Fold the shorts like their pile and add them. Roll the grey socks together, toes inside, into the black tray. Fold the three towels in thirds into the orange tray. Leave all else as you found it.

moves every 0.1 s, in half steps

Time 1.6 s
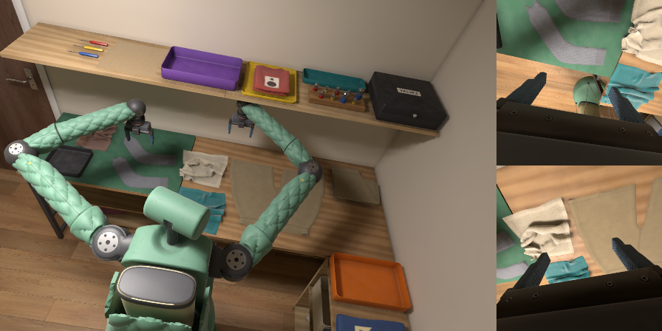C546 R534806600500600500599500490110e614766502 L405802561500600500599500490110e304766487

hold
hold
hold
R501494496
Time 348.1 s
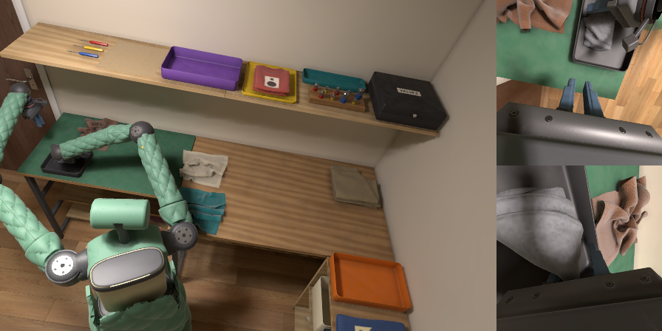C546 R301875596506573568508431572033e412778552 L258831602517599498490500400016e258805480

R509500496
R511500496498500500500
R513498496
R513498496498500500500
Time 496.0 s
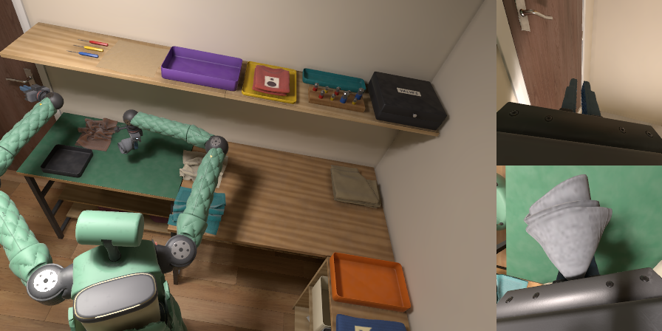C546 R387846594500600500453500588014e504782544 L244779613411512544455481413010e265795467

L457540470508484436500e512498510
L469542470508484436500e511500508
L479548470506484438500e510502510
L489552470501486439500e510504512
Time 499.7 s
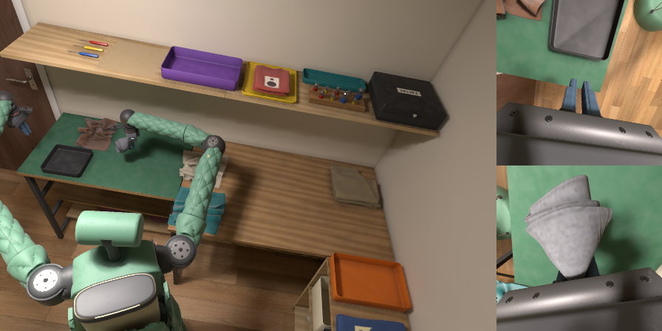C546 R381846593498600499463500593014e501783545 L249831584521598498490500401010e259799461

R452492493499524504500
R450492493499526506500
R453496491499528506504
R454496493499528506500
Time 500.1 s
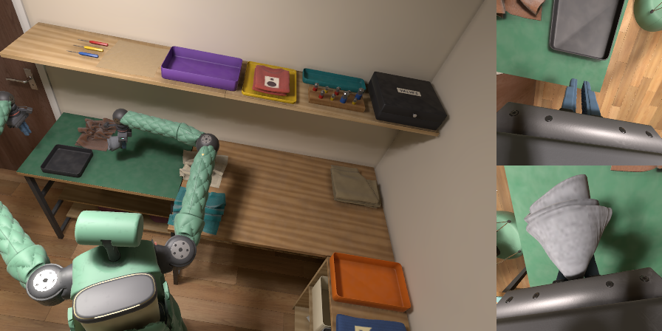C546 R371846592495600499480500598014e493782546 L249832583521598498490500401010e259799461

R453494491499526506500e450506507
R453494491497528506500e448506507 L505494497
R455494492499528506500e448506507
R455496492499526506500e450508505
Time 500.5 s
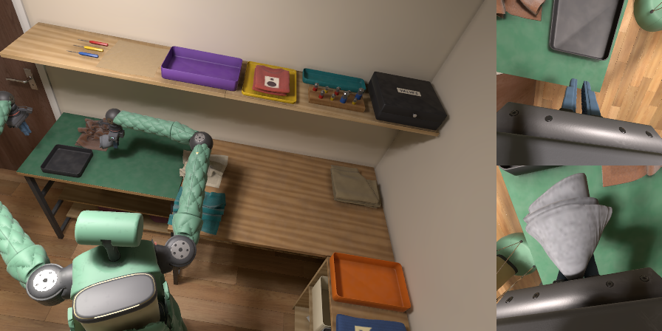C546 R359845590490600499503501600013e485780547 L249831583521598498490500401010e258799460

R457496492499526506500
R457496492499528506500
R455496492499528506504
R455496492497526506500
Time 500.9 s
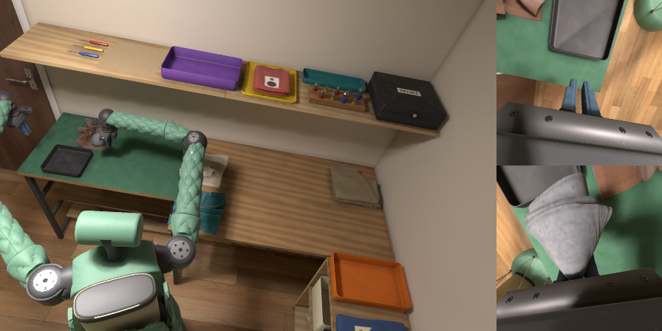C546 R349845589486599500523503597012e478780547 L249831583521598498490500401010e259799460

R455496492497526506500e447508502
R455496492499526506500e447504500
R457496490499526506500
R457496490497526507500
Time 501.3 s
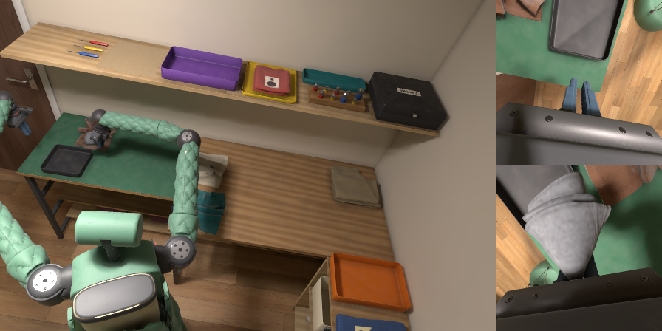C546 R338845587483598501541507591012e470779546 L249831583521598498490500401010e258799460

R457496490494526509504
R457498490492524511500
R457498488490522510500e455522504
R457498490490522510500e457522502
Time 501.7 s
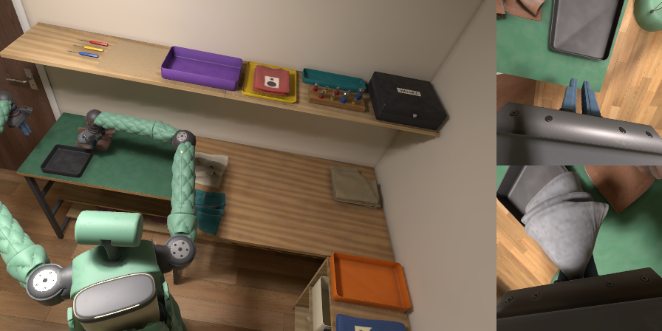C546 R330845585477597498554514583011e464780546 L249831584521598498490500401010e259799460

R457498488492522511504e459524502
R456502488490524512500e459528502
R457500490490524512500
R459502490492522511500
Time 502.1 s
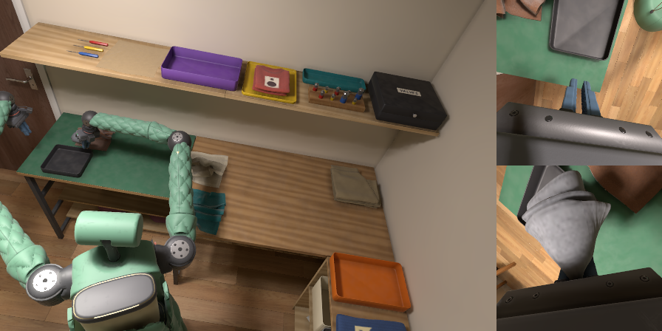C546 R319846583468595496567526569010e458782546 L249831583521598498490500401010e259799460

R456502488492524511504
R457502488490524512500
R457504488490522512504e461528501
R457504488490522512500
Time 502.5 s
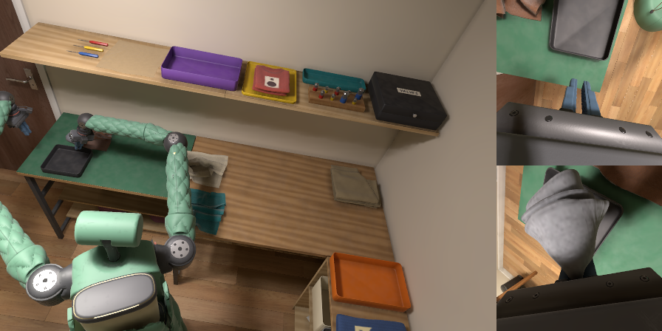C546 R308848581459591495576537554008e454785546 L249831583521598498490500401010e259799460

R457504488492524511500
R461506489492524511504
R457504488490524512500
R457504488490522512500e462524497
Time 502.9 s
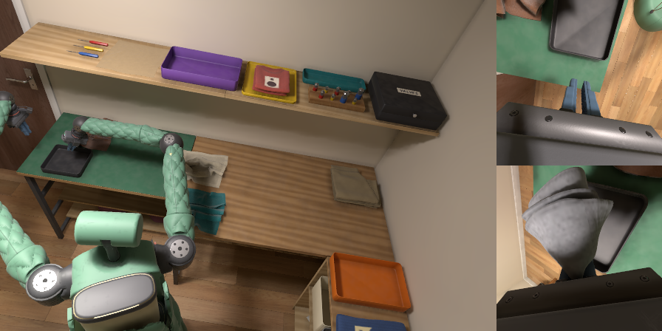C546 R299850578452587497581546537008e449787546 L249831583521598498490500401010e259799460

R459506488492522511500
R459506488492524511500
R459508488490524512500
R461508489490522512500
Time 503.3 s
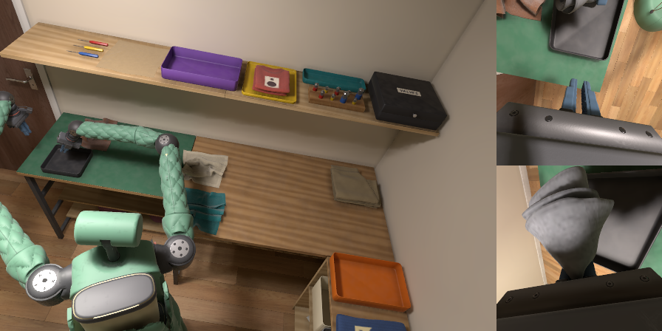C546 R289852576445583499582554519008e443788545 L249831583521598498490500401010e258799460

R461508489490524512500e458522494
R461508489492524511500
R463506489492522511500
R466506487492520511500
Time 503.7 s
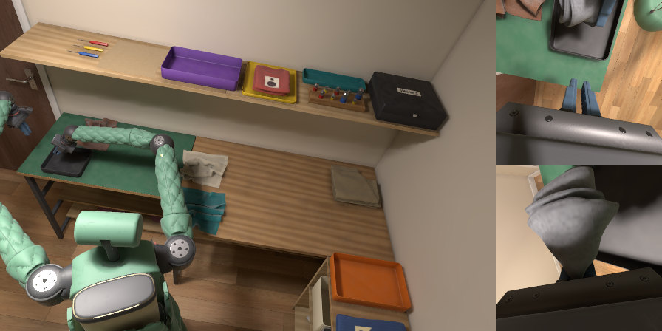C546 R280854574438579504579562501007e438788543 L249831583521598498490500401010e259799460

R471506491492518509500
R481504492495512505500
R491500494497508504500
hold
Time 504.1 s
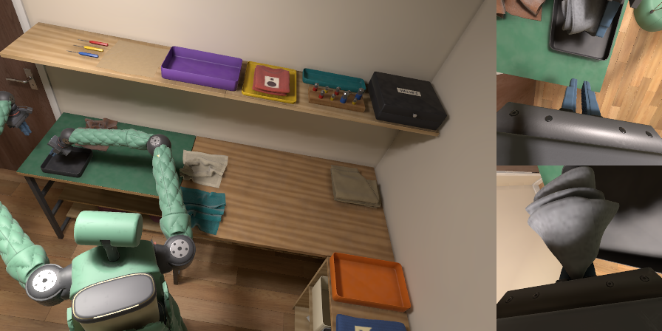C546 R276856573436577506576564492007e434788542 L249831583521598498490500401010e259799461

hold
R502496498
hold
hold
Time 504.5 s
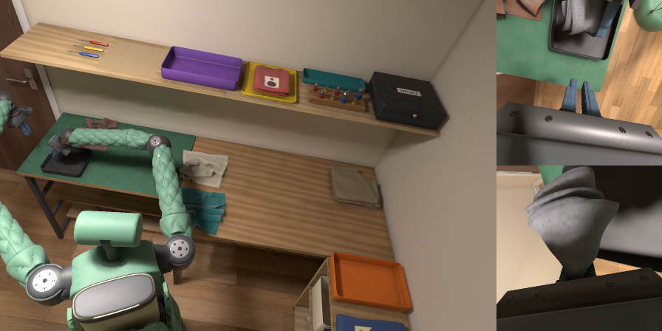C546 R276856573436577506576564492007e434788542 L249831583521598498490500401010e259799461

hold
R504496499
R506496499
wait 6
L502496498500500500540
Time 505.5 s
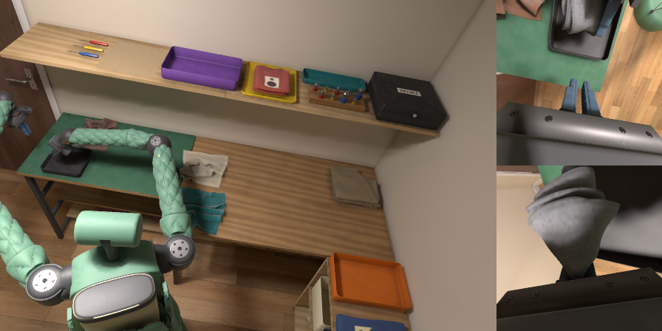C546 R277856573436577506576564492007e434788542 L249831583521598498490500401010e259799461

L502496498500500500540
L504496499500500500540
L505496497500500500540
L505496497500500500540
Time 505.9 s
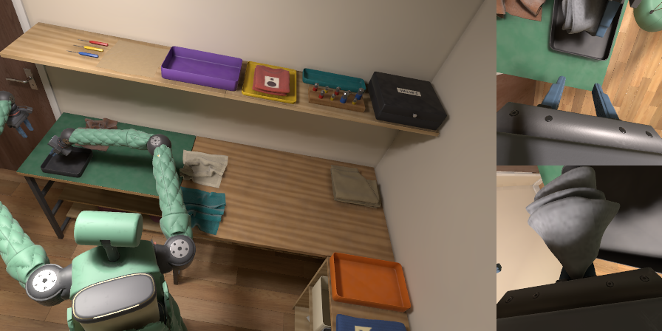C546 R277856573436577506576564492007e434788542 L249831584521598498490500401048e259799461

L502496498500500500540
L502496498500500500524
hold
hold
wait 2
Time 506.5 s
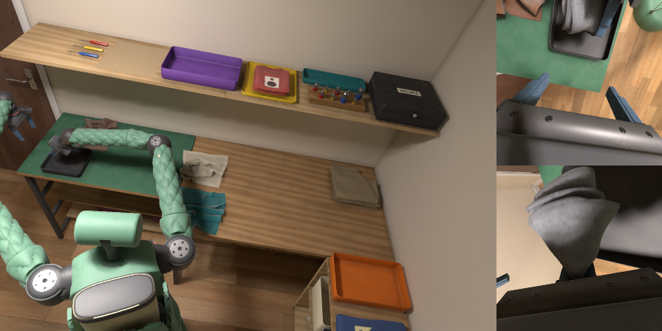C546 R277856573436577506576564492007e434788542 L249831584521598498490500401101e259799461

hold
R500498498
R498502498
R494510499e476528498
R492518499
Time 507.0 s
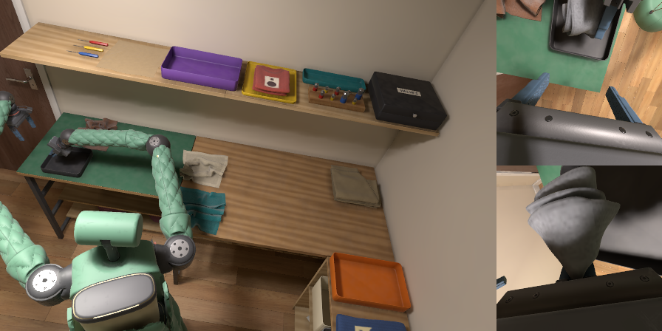C546 R275858573436577506576564492007e433788542 L249831584521598498490500401101e259799461

R492522499
R494524501
R498524502
R500524500
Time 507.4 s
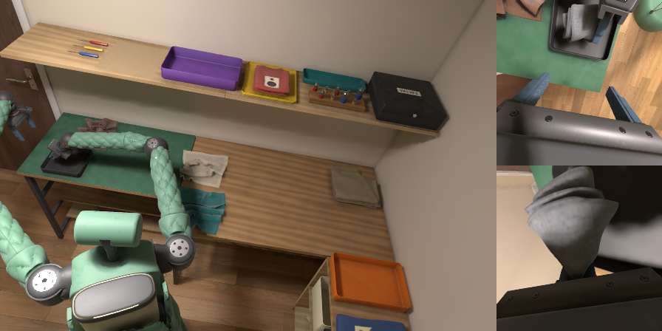C546 R274864574436577506576564492007e431792542 L249831584521598498490500401101e259799461

R500522498
R501522496
R505522497e486532499
R511522498
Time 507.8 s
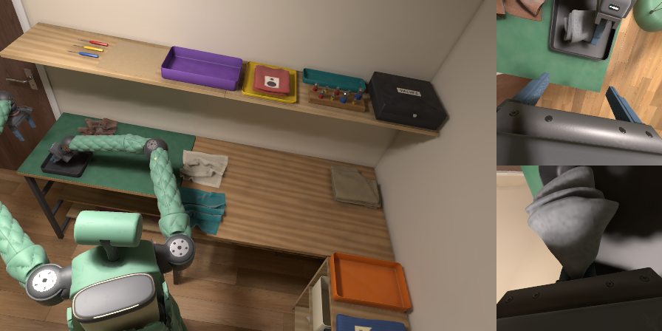C546 R274870573436577506576564492007e430795542 L249831584521598498490500401101e259799461

R515518497
R519518497
R521516498
R521512496
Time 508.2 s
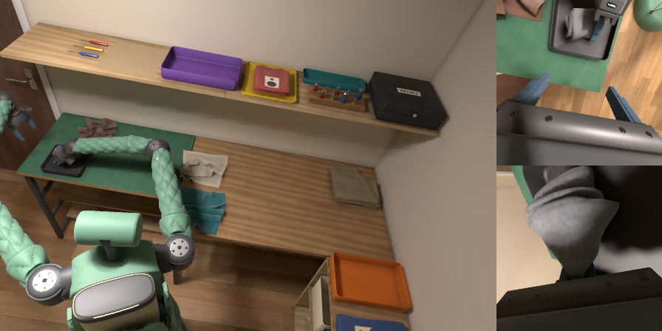C546 R277875573436577506576564492007e432796543 L249831584521598498490500401101e259799461

R517508495
R511502498
hold
hold
R503496496500500500521
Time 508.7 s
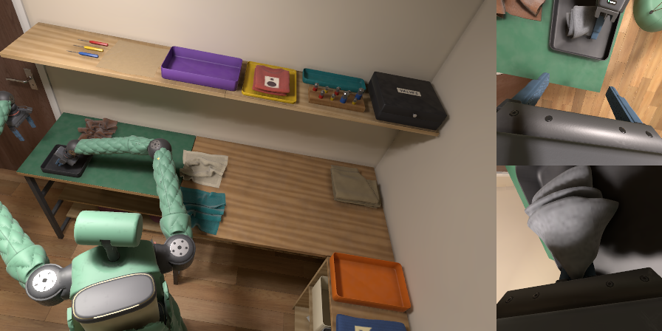C546 R279876573436577506576564492007e434796544 L249831583521598498490500401101e259799461

hold
hold
hold
hold
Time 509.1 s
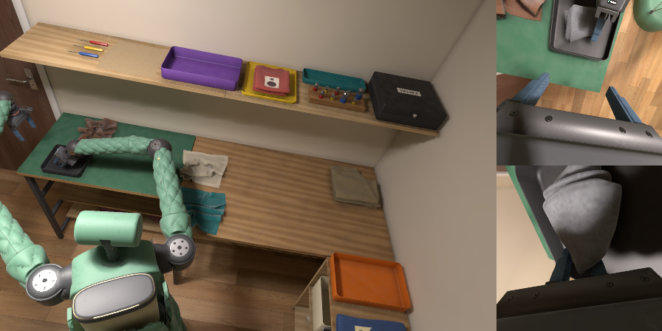C546 R279876573436577506576564492028e434796544 L249831583521598498490500401101e259799461

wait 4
R503496496
R501496492
R501496486
R502496480
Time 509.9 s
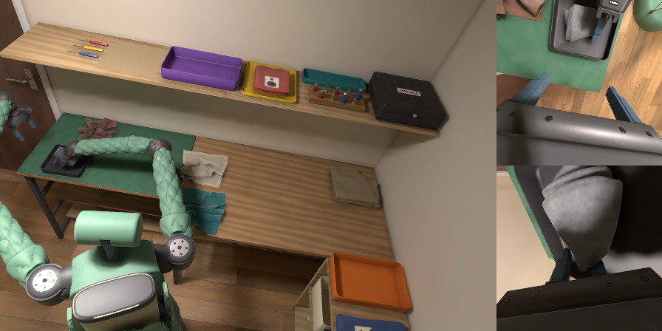C546 R279876571436577506576564492028e434796544 L249831584521598498490500401101e259799461

R502494478e484510497
R501494482e482510497
R499494484
R500496488
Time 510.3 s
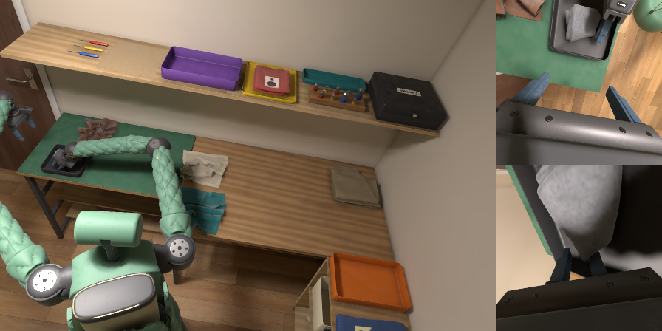C546 R279876568436577506576564492028e433793543 L249831583521598498490500401101e259799461

hold
hold
hold
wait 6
R505486497
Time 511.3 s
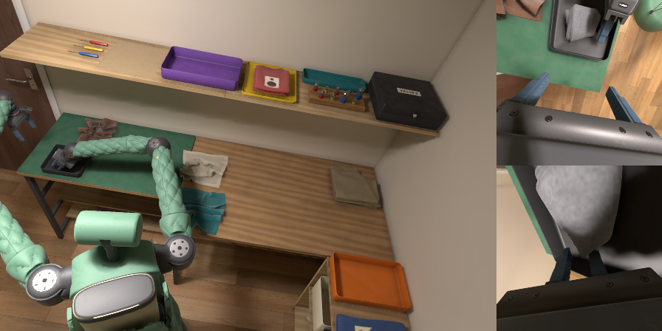C546 R279876567436577506576564492028e433792543 L249831583521598498490500401101e259799461

R509472498
R513446498
R517428497e510486500
R521422496e514480499
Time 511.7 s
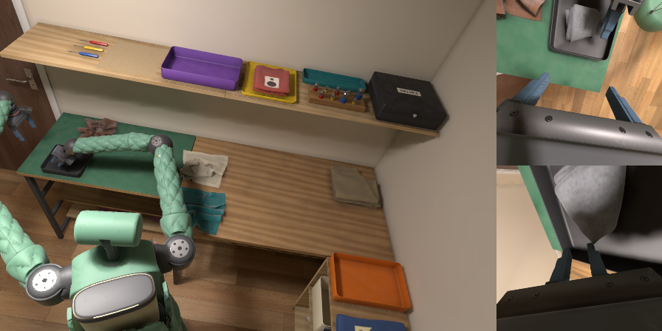C546 R280868567436577506576564492028e437787543 L249831584521598498490500401101e259799461

R525428495e516486501
R527448497503490494500e511504504
R529464497508482487500e503516507
R531474500511478484500e499520506
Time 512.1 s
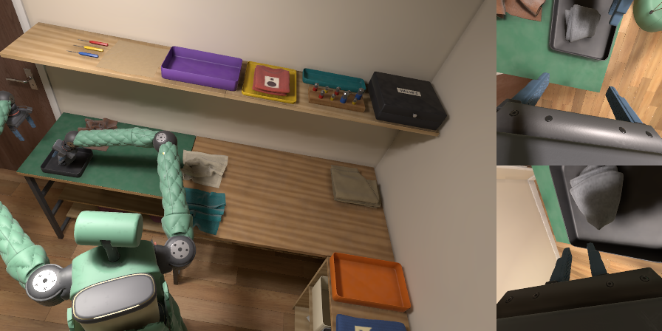C546 R285855566438578505578562497028e442781543 L249831583521598498490500401101e259799461

R532478502511476484500e497516504
R532478504509476483500e491516502 L505498497502500502500
R533478506509478483500 L509498496
R533480506511478484500 L515502495500498502500
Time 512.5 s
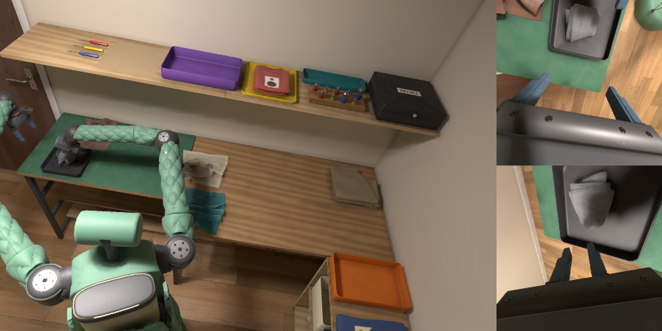C546 R293851568449586501585550518028e444780543 L249832583520598498490500401101e258799460

R535482509511476484500 L519506495500498502500
R535486511510478481500 L522510494499498504500
R535490511510478481500 L524510492501498504500
R533490510511476484500 L526510493501498504500
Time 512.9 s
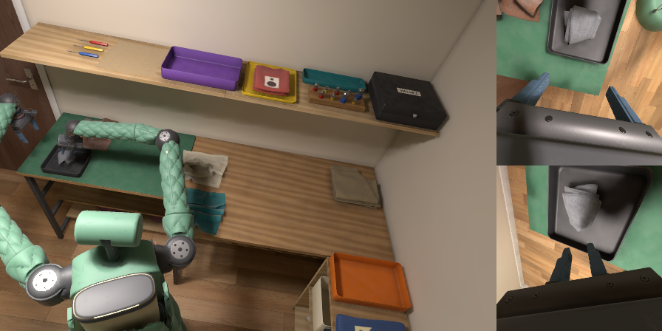C546 R299848570459591500586538534028e445778542 L253834583518598498491500400101e256801458

R533490510511478484500 L524510492499498504500
R533490508511478484500e478502496 L526510493499498504500
R531494508511476484500e478504496 L526508493501498504500
R531496506509474485500e484510499 L526508493501498504500
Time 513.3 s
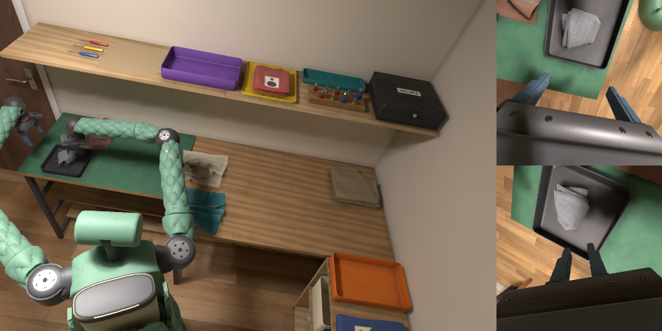C546 R306847572472596502581523554028e445776542 L258837581515599499493500400101e254802456

R528498503504474491500e489520504 L523510494499498504500
R528498503503472493500 L523512494499498504500
R528500503503472493500 L526510493501498504500
R526498503503472493500 L524508492501498504500
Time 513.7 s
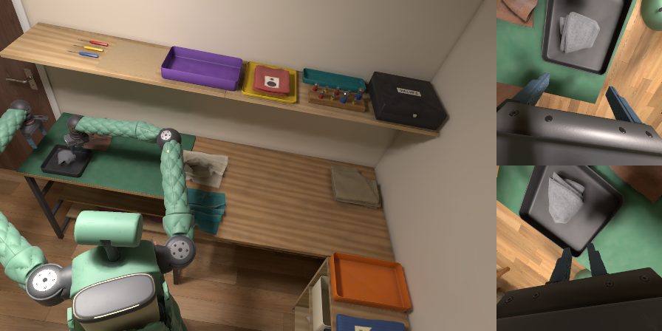C546 R312848573478598500569516570028e447777542 L263840580512599499495500400101e253803454

R526498503503470493500 L526510493499498504500e510506514
R526498501503470493500 L526510493499498504500
R526498501503472493500 L526510493501498504500
R526498503503472493500e487514502 L526510493501498504500
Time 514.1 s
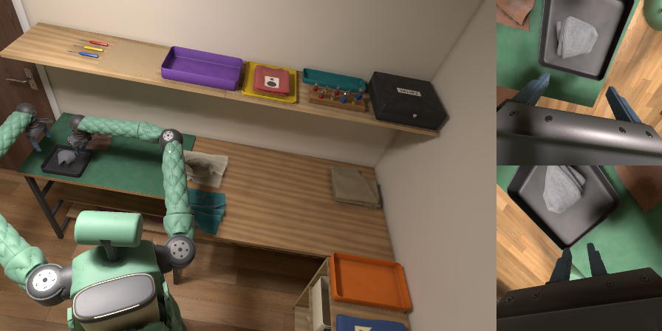C546 R317848574484599498553510584028e449778543 L268843579509600500496500400101e252803453

R526500503503472493500 L523510494499498504500
R526500503503472493500 L523510494499498504500
R526500503503470493500 L526510493501498504500
R524502502503470493500 L526510493501498504500
